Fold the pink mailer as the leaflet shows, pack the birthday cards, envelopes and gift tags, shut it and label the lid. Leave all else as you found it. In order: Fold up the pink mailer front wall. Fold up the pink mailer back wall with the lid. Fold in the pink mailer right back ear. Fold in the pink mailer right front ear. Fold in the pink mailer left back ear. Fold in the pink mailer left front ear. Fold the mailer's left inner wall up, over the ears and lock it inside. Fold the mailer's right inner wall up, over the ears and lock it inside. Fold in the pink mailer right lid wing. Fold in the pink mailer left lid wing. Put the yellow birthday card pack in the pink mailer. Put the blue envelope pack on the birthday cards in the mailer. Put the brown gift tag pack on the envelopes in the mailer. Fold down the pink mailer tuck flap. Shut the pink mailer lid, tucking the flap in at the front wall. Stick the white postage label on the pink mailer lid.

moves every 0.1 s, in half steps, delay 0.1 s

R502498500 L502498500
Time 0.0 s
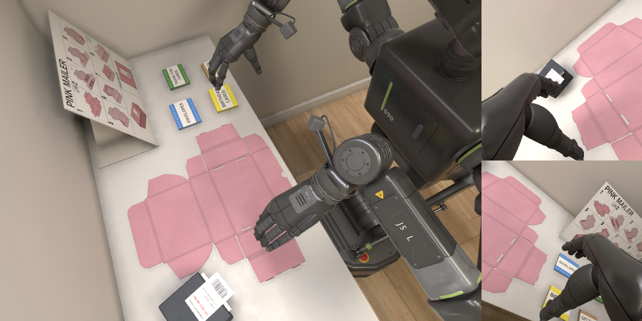C560 R493637389500600500407500462096t515488623i521606624m504606625r487607622l472604602e548583471 L517643295500600500592500538096t515512623i521394624m504394625r487393622l472396602e583614240

B495498505
B484492518
B470484533
R511494507 B461479543
L509492509 B460479543
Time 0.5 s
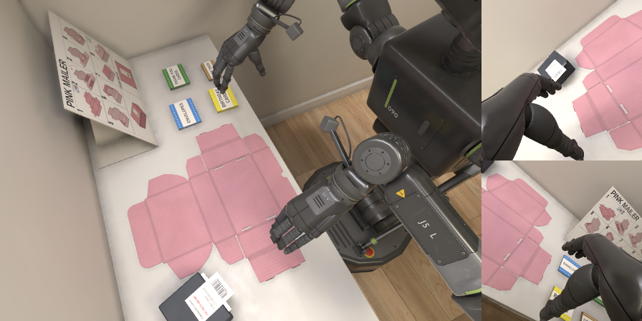C560 R497637387500600500410501456096t515488623i521606624m504606625r487607622l472604602e548583473 L527644295501600500590499544096t515512623i521394624m504394625r487393622l472396602e594613244

B467484536
B482491520
hold
hold
hold
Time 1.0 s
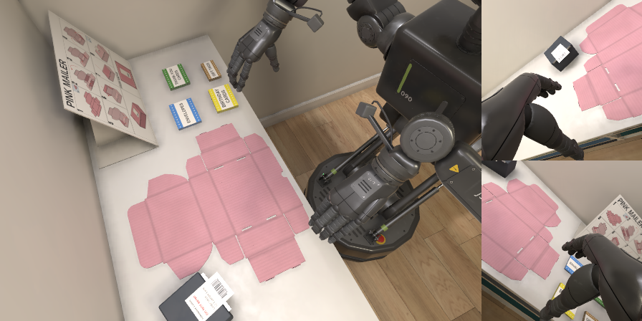C560 R505637388500600500414500448096t515488623i521606624m504606625r487607622l472604602e547583477 L543643299500600500586500552096t515512623i521394624m504394625r487393622l472396602e616614254

R506494503
hold
hold
hold
hold
